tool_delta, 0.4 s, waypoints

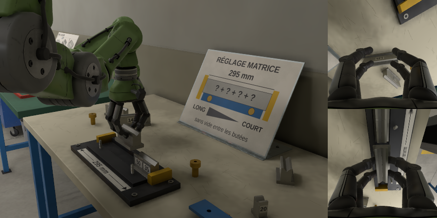R -103 331 875, 0 100 0, -82 0 -57, 20, tips 18 -18 145, 18 17 145, -18 17 145, -18 -18 145. L -132 327 1154, 0 100 0, -100 0 -8, 42, tips 18 29 147, 18 -29 147, -18 -29 146, -18 29 147. Base. Camera 441, 0 29 96, 100 1 0

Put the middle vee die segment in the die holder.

R499502528503500501485t500520491i500471485m500471485r500531485 L500501500500500500499t500499500i500500500m500500500r500500500 B500500500
